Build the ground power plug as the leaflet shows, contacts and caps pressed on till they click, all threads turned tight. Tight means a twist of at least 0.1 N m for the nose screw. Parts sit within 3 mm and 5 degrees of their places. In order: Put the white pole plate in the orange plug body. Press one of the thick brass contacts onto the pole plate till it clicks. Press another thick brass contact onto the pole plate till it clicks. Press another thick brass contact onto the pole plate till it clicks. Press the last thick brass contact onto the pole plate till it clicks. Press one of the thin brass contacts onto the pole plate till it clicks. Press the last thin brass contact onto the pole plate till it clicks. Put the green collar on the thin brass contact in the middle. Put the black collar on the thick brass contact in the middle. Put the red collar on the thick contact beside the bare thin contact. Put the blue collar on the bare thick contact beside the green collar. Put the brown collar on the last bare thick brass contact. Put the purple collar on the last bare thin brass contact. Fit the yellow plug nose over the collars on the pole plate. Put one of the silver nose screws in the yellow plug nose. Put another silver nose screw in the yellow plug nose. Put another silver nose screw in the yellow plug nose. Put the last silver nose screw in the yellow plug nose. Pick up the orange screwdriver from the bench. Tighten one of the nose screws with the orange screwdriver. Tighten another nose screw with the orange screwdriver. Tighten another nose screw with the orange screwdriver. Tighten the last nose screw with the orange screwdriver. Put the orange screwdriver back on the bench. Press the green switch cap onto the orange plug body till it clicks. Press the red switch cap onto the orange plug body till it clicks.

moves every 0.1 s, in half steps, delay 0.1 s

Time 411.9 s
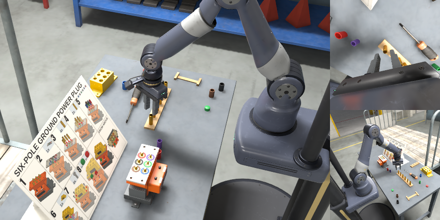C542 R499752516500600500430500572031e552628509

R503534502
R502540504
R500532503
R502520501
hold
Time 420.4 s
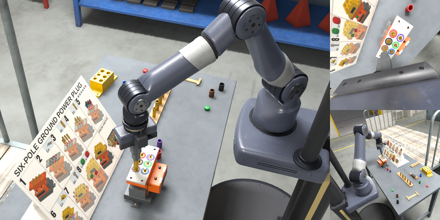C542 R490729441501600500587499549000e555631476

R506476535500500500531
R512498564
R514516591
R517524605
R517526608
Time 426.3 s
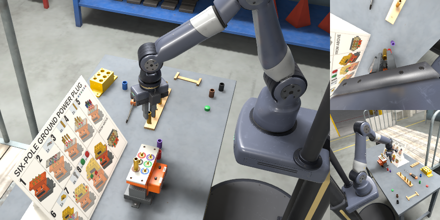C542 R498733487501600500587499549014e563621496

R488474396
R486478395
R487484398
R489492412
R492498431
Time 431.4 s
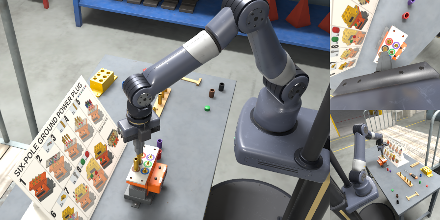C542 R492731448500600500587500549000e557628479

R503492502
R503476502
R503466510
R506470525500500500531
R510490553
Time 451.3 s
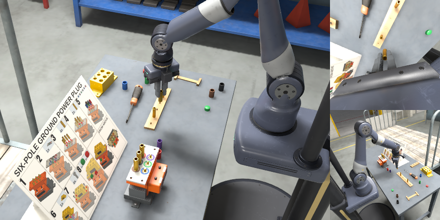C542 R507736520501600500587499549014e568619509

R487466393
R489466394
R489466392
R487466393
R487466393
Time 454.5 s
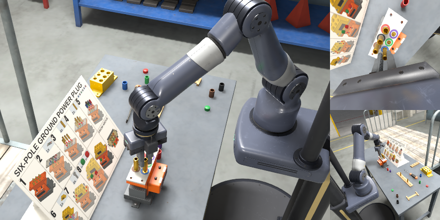C542 R497734439501600500587500549014e558629475

hold
hold
R502498501500500500510
hold
hold
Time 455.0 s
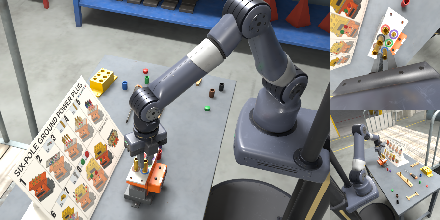C542 R497735439500600500587500549021e558629475

hold
hold
R500488503
R500478503
R502474501
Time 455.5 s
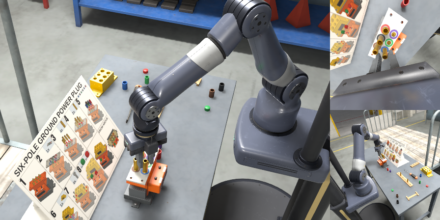C542 R497733439500600500587500549024e558629475

R503478502
R502486501
hold
hold
R502500501500500500477
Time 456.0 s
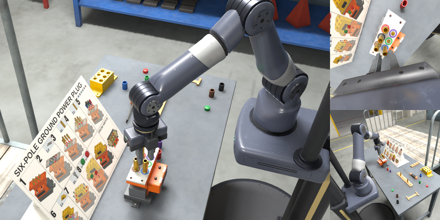C542 R497730439500600500587500549024e560627476

hold
hold
hold
hold
R503506502
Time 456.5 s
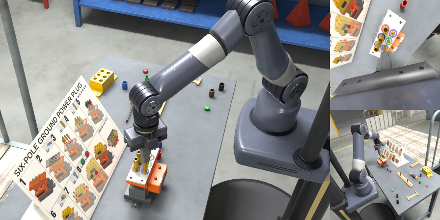C542 R497730439500600500587500549000e560628476

R503512502
R500518503
R500524503
R502532501
R502536501
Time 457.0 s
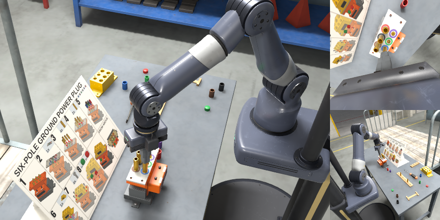C542 R497731439500600500587500549000e559628476

R500536503
hold
hold
R500522503
R502508501
R502492501
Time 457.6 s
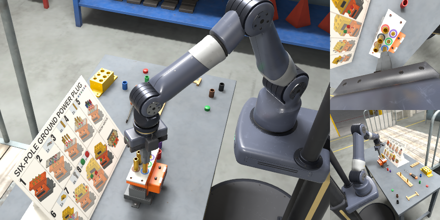C542 R497731439500600500587500549000e559628476

R502476504
R502464514
R503464530500500500529
R504476558
R505492586
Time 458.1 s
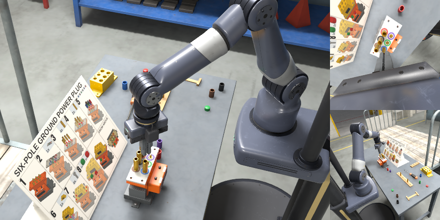C542 R497724444501600500587499549008e562625478

R506504602
R507510605
R507516605
R508524603
R508532603
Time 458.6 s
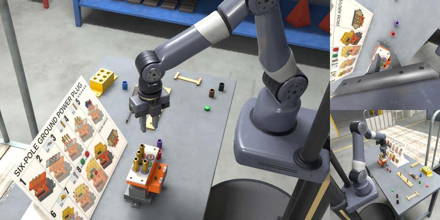C542 R499727471501600500587499549029e566621490

R506536599
R506540599
R506540599
R507538600
R506538599
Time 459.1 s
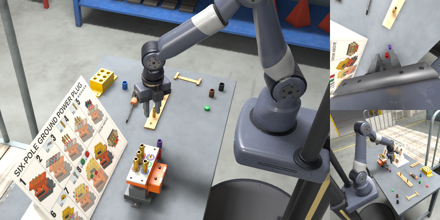C542 R501737498501600500587499549029e563621500

R506540599
R505538596
R505538586
R504536568
R504530538
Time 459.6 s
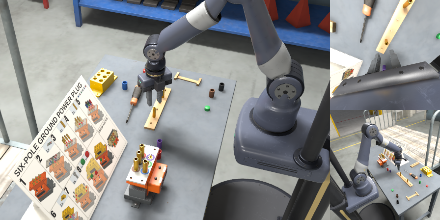C542 R502747521501600500587500549029e557625511

R504524515
R502514504
hold
hold
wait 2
R501498498
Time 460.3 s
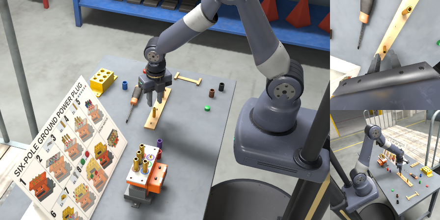C542 R503753527501600500587499549029e554628515

hold
R501500498
hold
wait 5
R502508501
R502520501
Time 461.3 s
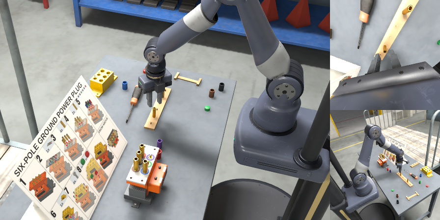C542 R502753526501600500587499549029e554628514

R502534501
R502538501
R502532501
R502520501
R502510501
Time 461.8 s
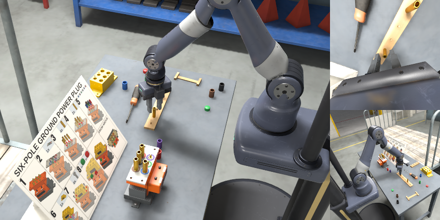C542 R502761526501600500587499549029e548632516

hold
R500498500
R500498500500500500477
hold
hold
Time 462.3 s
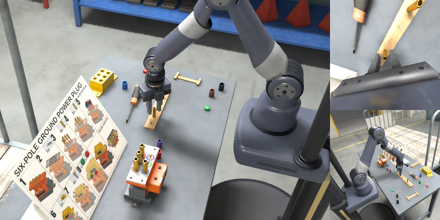C542 R502762526501600500587499549029e547633516

hold
hold
hold
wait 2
R503488500
R503476500
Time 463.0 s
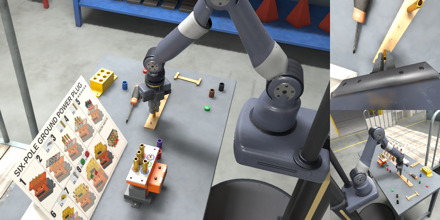C542 R502762526501600500587499549011e547633516

R504462498
R504454491
R509452464
R515456436
R521460416
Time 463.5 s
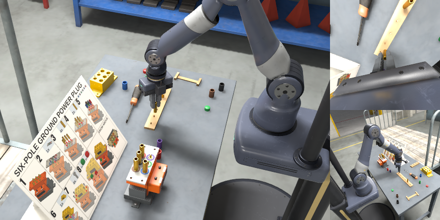C542 R503751521501600500587499549011e554627513

R522460407
R519458404
R515458404
R509458404
R504458405
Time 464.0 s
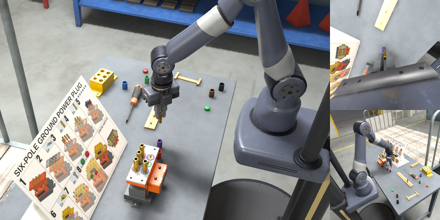C542 R508740495501600501587499549011e564620500

R498458403
R496458402
R490460403
R485464404
R479474404
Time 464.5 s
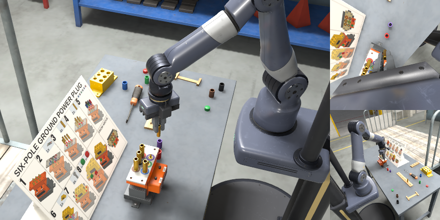C542 R506729468501600501587499549011e569619491

R475484406
R476494419
R480504437
R488514466
R497520488
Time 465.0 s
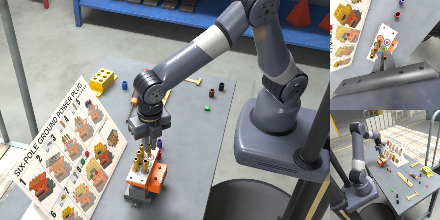C542 R499728447501600501587499549011e563624481

hold
R502502501
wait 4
R502498504
hold
hold
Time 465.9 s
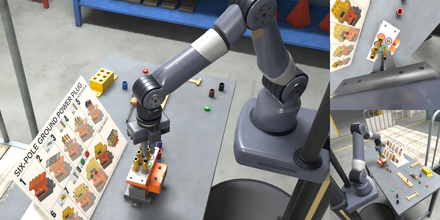C542 R499730446501600500587499549011e562625479

hold
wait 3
R500510503
R500520503
R500522503
R500520500
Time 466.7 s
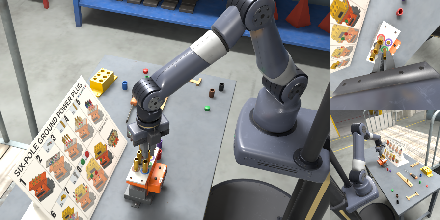C542 R499733446501600500587499549011e561626479

R502514501
hold
hold
R502498501499500502510
hold
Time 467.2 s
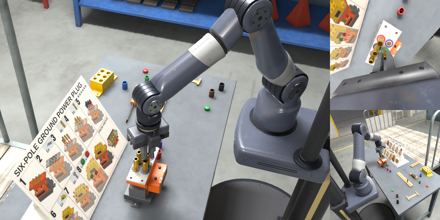C542 R499735446501600500587499549011e559627478

hold
hold
R502496501
R502486501
R502476501
R500474503
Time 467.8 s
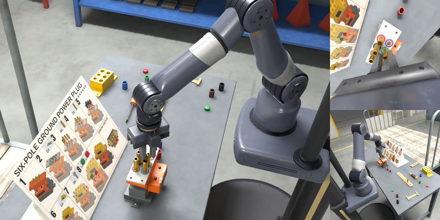C542 R499734446500600500587500549021e560626479

R502478504
R502488501
hold
R502498501
R503498502500500500479
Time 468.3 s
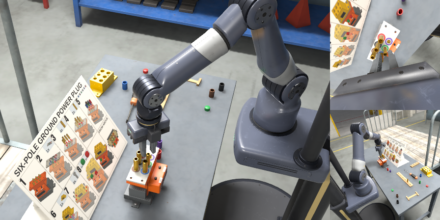C542 R498730446500600500587500549021e562625479

hold
hold
hold
hold
hold
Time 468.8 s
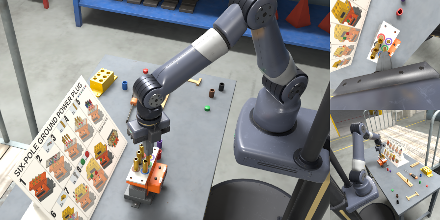C542 R499730446500600500587500549000e562625480

R500500503
R502506501
R502512501
R502516501
R502524501
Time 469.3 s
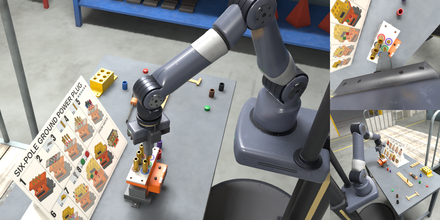C542 R499731446500600500587500549000e561625479

R502530501
R502536501
hold
hold
R502522501
R502506501
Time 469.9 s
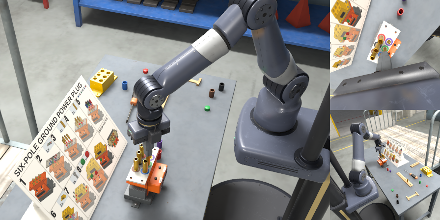C542 R499731446499600500587501549000e561626479

R502488501
R502472504
R506462519
R507468540500500500529
R509484572
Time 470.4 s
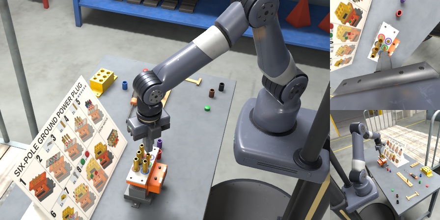C542 R499726448500600500587500549000e564624481

R509498599
R510510610
R511518613
R512524611
R512526611
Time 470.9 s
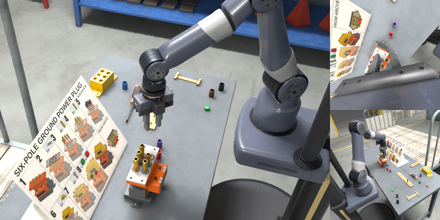C542 R501727473501600500587500549029e568619492

R510528610
R510528610
R511530608
R511530608
R511528608
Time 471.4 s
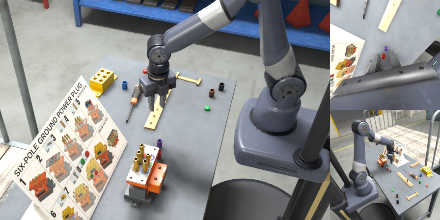C542 R505734503501600499587500549029e567619503

R512530611
R510530610
R510528607
R509528609
R510528607
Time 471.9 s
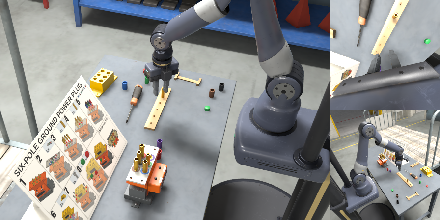C542 R508743532501600499587500549029e563622516

R510528597
R508528579
R504528548
R503526520
R500514503
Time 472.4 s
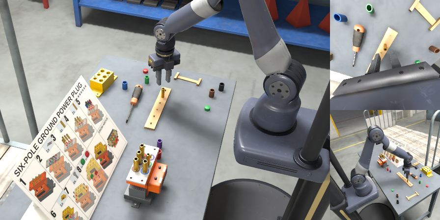C542 R510751555501600499587500549029e559628528

hold
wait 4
R501500498
hold
hold
hold
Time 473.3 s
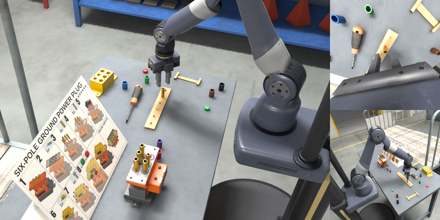C542 R510753555501600500587500549029e557629529

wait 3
R503508500
R503520500
R503534500
R503540500
R501532498
R501520498
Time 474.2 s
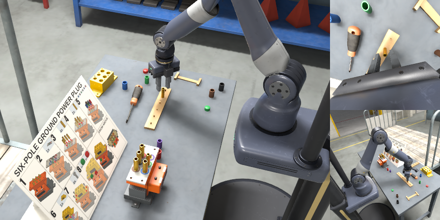C542 R510758555501600500587500549029e554632531

hold
R502502501
R502498501499500502477
hold
R502498501500500500500
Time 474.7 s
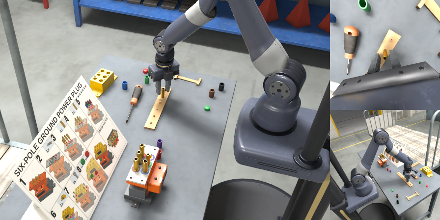C542 R510762555501600500587500549029e552634532

hold
R501500498
hold
hold
hold
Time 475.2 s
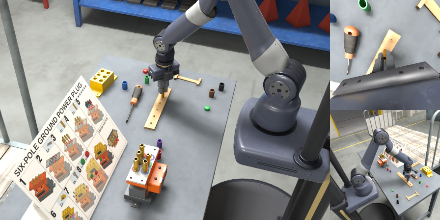C542 R510762555500600500587500549011e552634532

R502488501
R501476498
R501460496
R501452486
R499454454
R496464422
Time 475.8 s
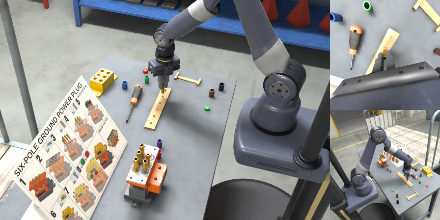C542 R510756554500600500587500549011e556629529

R493468402
R493468395
R493468392
R493468392
R493468392
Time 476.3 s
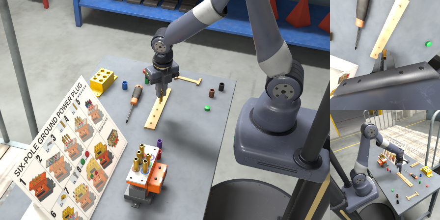C542 R508745528500600500587500549011e561623514

R493468392
R493468392
R493468392
R493466392
R490466393
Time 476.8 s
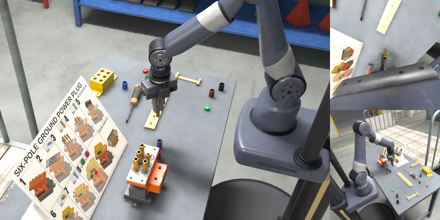C542 R505737498500600500587499549011e566619501

R491468391
R493470392
R493472392
R492478397
R494486411
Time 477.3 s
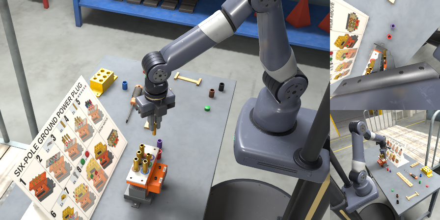C542 R502729469500600500587500549011e567620490

R496496429
R497508458
R499518484
R501512498
hold
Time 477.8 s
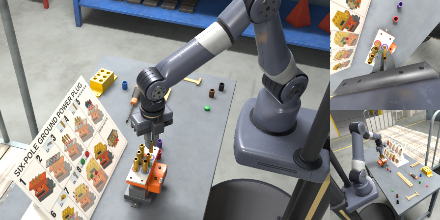C542 R501729452500600500587500549011e564623483

hold
hold
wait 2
R501498506
hold
hold
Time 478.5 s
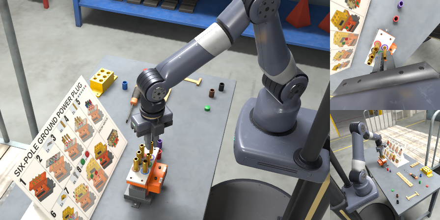C542 R501730453500600500587500549011e564623483

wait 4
R502510501
R500520500
R499522502
R500518503
R502512501
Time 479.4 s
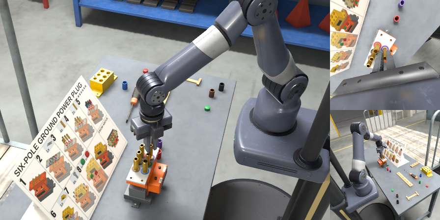C542 R500733453501600500587500549011e562624482

R502504501
hold
hold
R502498501500500500510
hold
hold
